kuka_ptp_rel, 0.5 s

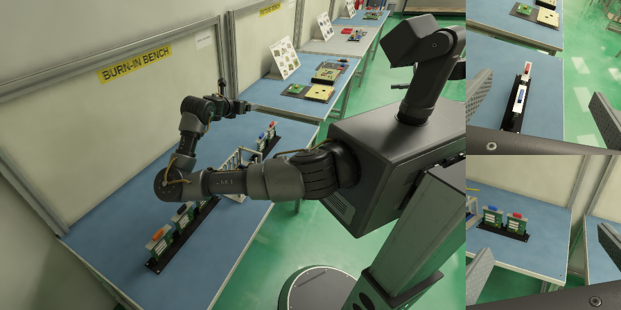R joints -16 65 61 120 -64 28 -125, 427 -454 409, 71 67 -21, 69 -59 42, 110. L joints 60 55 -26 120 -63 3 -83, 551 213 392, 51 -78 -37, -82 -57 8, 103. Torso joints 798. Base. Camera -250 579 842, 73 -28 -63, -40 -91 -6

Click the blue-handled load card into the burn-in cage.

R: PTP_REL {A1 0.01, A2 0.03, A3 -0.10, A4 -0.05, A5 0.05, A6 -0.02, A7 -0.02}
L: PTP_REL {A1 7.05, A2 -13.41, A3 -14.47, A4 -18.35, A5 -7.55, A6 -9.04, A7 -11.38}
L: GRIP(94.0)
